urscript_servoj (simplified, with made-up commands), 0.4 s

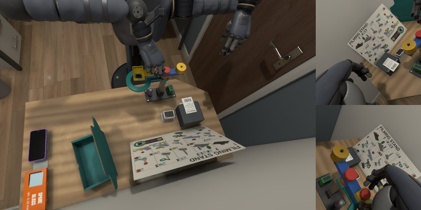R joints 131 30 -98 124 92 -68 72, 403 -7 265, 0 -1 -100, 90 44 0, 34, tips 15 22 125, 24 71 125, 6 71 125, -10 40 66, -21 39 59. L joints 120 79 -71 123 105 -94 29, 380 299 333, 0 0 -100, -94 34 0, 56, tips 15 -11 124, 24 -82 126, 6 -82 125, -10 -40 66, -21 -39 60. Torso joints 576. Base. Camera 750 -140 784, -33 20 -92, 24 96 12
right: servoj([2.2918, 0.5228, -1.7057, 2.1661, 1.6031, -1.1935, 1.2617])
right: rq_move(166)
right: set_thumb([0.015, 0.022, 0.125])
right: set_index([0.024, 0.071, 0.125])
right: set_middle([0.006, 0.071, 0.125])
right: set_ring([-0.010, 0.040, 0.066])
right: set_little([-0.021, 0.039, 0.059])
left: servoj([2.0866, 1.3865, -1.2380, 2.1501, 1.8292, -1.6330, 0.5115])
left: rq_move(105)
left: set_thumb([0.015, -0.011, 0.124])
left: set_index([0.024, -0.082, 0.126])
left: set_middle([0.006, -0.082, 0.125])
left: set_ring([-0.010, -0.040, 0.066])
left: set_little([-0.021, -0.039, 0.060])
set_torso([0.576])
set_base([0.000, 0.000, 0.0000])

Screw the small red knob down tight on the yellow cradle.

right: servoj([2.2729, 0.5533, -1.6983, 2.1620, 1.6200, -1.1468, 1.1363])
right: set_thumb([0.015, 0.023, 0.125])
right: set_ring([-0.010, 0.040, 0.065])
right: set_little([-0.022, 0.040, 0.059])
left: servoj([2.0880, 1.3822, -1.2376, 2.1483, 1.8291, -1.6356, 0.5137])
left: set_thumb([0.015, -0.010, 0.124])
left: set_index([0.024, -0.083, 0.126])
left: set_ring([-0.010, -0.040, 0.065])
